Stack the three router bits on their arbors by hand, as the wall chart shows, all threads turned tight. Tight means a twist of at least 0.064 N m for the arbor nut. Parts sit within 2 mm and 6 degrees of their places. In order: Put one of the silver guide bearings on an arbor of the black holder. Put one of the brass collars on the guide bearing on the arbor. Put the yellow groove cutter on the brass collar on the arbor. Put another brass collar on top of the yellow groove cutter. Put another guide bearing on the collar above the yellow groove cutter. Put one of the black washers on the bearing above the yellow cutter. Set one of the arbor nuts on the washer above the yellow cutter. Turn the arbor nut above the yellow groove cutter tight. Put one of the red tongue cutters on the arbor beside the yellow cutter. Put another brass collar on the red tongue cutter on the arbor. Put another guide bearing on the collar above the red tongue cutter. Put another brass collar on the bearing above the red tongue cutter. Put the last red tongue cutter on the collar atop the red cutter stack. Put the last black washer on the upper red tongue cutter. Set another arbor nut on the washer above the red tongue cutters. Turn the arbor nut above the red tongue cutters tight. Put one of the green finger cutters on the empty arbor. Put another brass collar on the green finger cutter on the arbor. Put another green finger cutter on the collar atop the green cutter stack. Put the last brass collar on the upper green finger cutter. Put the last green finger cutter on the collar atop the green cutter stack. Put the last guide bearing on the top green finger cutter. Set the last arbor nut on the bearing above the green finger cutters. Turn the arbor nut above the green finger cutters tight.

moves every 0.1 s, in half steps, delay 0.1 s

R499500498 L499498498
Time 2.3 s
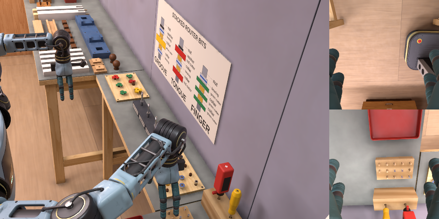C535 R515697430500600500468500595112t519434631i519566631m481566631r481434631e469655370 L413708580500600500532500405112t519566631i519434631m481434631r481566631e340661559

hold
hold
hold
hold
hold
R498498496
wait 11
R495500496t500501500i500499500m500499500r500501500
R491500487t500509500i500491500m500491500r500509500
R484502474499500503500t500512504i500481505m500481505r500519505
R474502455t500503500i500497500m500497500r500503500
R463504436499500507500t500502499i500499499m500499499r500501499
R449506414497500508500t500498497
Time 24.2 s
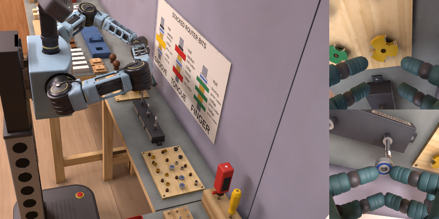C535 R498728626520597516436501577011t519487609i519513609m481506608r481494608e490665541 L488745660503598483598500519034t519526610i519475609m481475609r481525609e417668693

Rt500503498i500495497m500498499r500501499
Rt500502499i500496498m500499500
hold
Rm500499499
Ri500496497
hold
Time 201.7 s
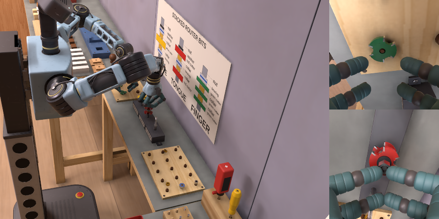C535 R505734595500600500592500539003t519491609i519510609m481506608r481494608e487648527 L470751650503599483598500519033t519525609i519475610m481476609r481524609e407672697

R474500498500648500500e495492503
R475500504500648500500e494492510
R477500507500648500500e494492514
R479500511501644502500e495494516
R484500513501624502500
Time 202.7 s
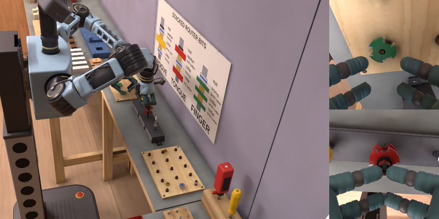C535 R498734597500600500542500409003t519491610i519510609m481506608r481494608e484644530 L470751650503598483598500519033t519525609i519475610m481476609r481524609e407672697

hold
R501500497500496500500t500502499i500497498m500499499r500501499
R500500496500492500500t500499500i500499500m500500499r500500499
R502500495500478500500t500498500i500502500m500502500r500498500
R503500492500458500500t500495500i500505500m500504500r500496500
R507500487500420500500t500494500i500507500m500507500r500493500
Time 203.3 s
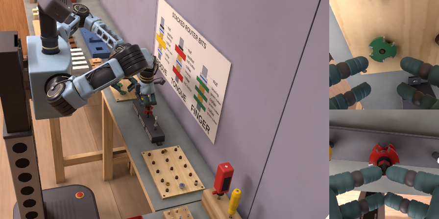C535 R498734597500600500549500413005t519490609i519510609m481508608r481492608e485645530 L470751650503598483598500519033t519525609i519475610m481476609r481524609e407672697

R512500485500386500500t500496500i500504500r500494501e519528477
R517500485500362500500i500501500e521532476
R520498487500354500500m500502501e519532479
R521498493500352500500t500501500e519536484
R521500498500352500500e518538491
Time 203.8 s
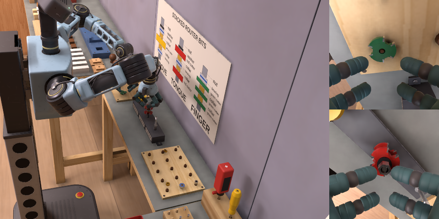C535 R502734595500600500598500482014t519485610i519515609m481514609r481486609e489651525 L470751650503599483598500519033t519525609i519475610m481476609r481524609e407672697

R521500502500352500500r500499500e516536496
R520500508500352500500e514534502
R516500514500352500500e512532510
R513500516500352500500e511532512
R508500520500350500500e508530516
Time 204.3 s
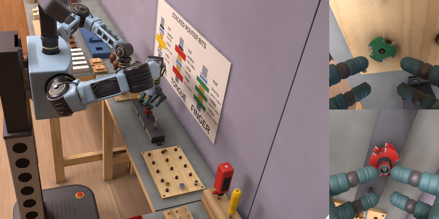C535 R506734597500600500561500580013t519486610i519515609m481514609r481485609e492658525 L470751650503599483598500519033t519525609i519475610m481476609r481524609e407672697

R504498521502350499500e507528519
R498498521502350499500e505524518
R493498522502352499500e504522516
R489500517499352498500e504522516
R484500517500352500500e503520514
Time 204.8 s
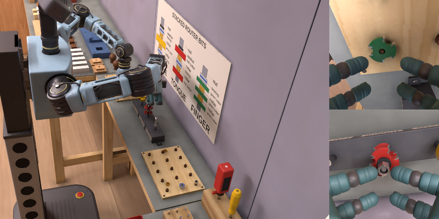C535 R507734601500600500456500590013t519486610i519515609m481514609r481485609e493663528 L470751650503599483598500519033t519525609i519475610m481476609r481524609e407672697

R481500512500352500500e503516510
R478500509500350500500e503516505
R475498504502350499500e503512501
R474498498502352499500e503510496
R476498492500352500500e503512489
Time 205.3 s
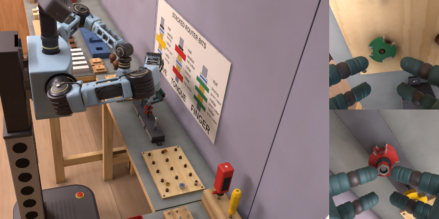C535 R503734604500600500400500501013t519486610i519515609m481514609r481485609e493666529 L470751650503599483598500519033t519525609i519475610m481476609r481524609e407672697

R478498489500356500500e503510489
R482500487500376500500
R487500489500406500500
R493500490500444500500
R497500495500474500500
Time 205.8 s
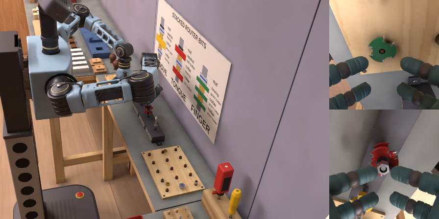C535 R499734602500600500438500422013t519486610i519515609m481514609r481485609e494668526 L470751650503598483598500519033t519525609i519475610m481476609r481524609e407672697

hold
hold
hold
Rt500505500i500495500m500495500r500505500
R498498496500502500500
R499498498500506500500t500505500i500495500m500495500
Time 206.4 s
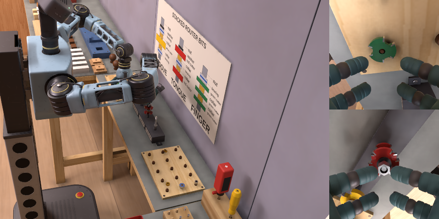C535 R499734602500600500443500418009t519488610i519513609m481513609r481487609e494668526 L470751650503599483598500519033t519525609i519475610m481476609r481524609e407672697

R499498498500512500500t500500499i500495499m500495499r500505500
R500500500500526500500i500495500m500495500r500505501
R504500503500544500500i500499500m500495500r500505500
R508500507502572499500t500502499i500499499m500499499r500501499e497494513
R514500509502598499500t500504498i500496497m500497497r500503497e497490511
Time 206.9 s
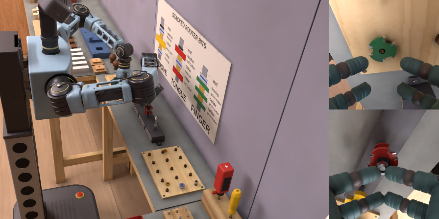C535 R499734603500600500429500429004t519489609i519509610m481506610r481493610e494668527 L470751650503599483598500519033t519525609i519475610m481476609r481524609e407672697

R517500507500620500500t500506496i500493494m500495494r500505494e496488513
R520500503500632500500i500491493m500494494r500506494e497492511
R520500499500638500500r500506495e497492508
R520500494500638500500t500506497i500491494e497492504
R520500490500640500500m500495497e497490499
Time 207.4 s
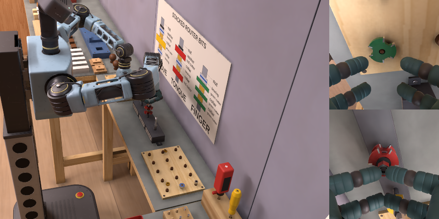C535 R503734604500600500401500512003t519490609i519509609m481505607r481494607e493665529 L470751650503598483598500519033t519525609i519475610m481476609r481524609e407672697

R518500486500640500500e498490496
R515500481499640498500e498488492
R511500478501638497500e499486489
R506500477500638500500e497484486
R502500474500640500500e497482486
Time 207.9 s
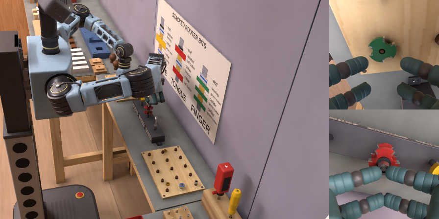C535 R507734601500600500460500592003t519490609i519509610m481505607r481494607e493662527 L470751650503598483598500519033t519525609i519475610m481476609r481524609e407672697

R498500474500640500500e495480487
R493500474500640500500e494478485
R488500477500640500500e494478488
R485500479500640500500e493476490
R482500482500638500500e491474496
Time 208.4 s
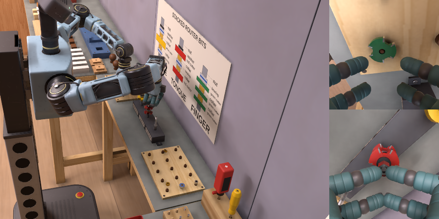C535 R506734597500600500558500581003t519490609i519509610m481505607r481494607e491657524 L470751650503598483598500519033t519525609i519475610m481476609r481524609e407672697

R479500486500638500500e488472499
R477500490500638500500e488472504
R475502495500640500500e487472509
R475502499500640500500e486472516
R475502504500640500500e484472522
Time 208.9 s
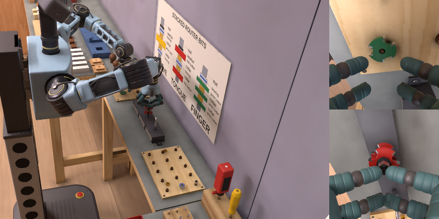C535 R502734595500600501598500481003t519490609i519509610m481505607r481494607e488651525 L470751650503599483598500519033t519525609i519475610m481476609r481524609e407672697

R478502509498640501500e482472527
R480502510498634501500e481474532
R485500510500612500500e483478529
R488500508500584500500e487484523
R493500504500550500500
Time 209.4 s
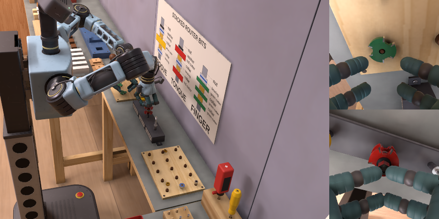C535 R499734597500600500551500414003t519490609i519509610m481505607r481494607e485645530 L470751650503598483598500519033t519525609i519475610m481476609r481524609e407672697

hold
hold
hold
hold
R498500496500496500500t500503498i500495496m500497498r500503498
R498500496500490500500t500501500i500501500m500499500r500499500
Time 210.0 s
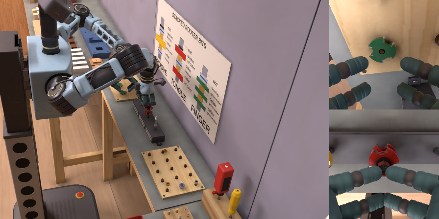C535 R498734598500600500536500407003t519490609i519509610m481505607r481494607e484644531 L470751650503598483598500519033t519525609i519475610m481476609r481524609e407672697

R499500494500476500500t500498500i500502500m500502500r500498500
R500500491500456500500t500495500i500505500m500504500r500496500
R507500487500420500500t500494500i500505500m500505500r500496500
R512500485501386502500t500497500m500506500r500495500e518528475
R518500486501362502500m500505501r500496501e520532474
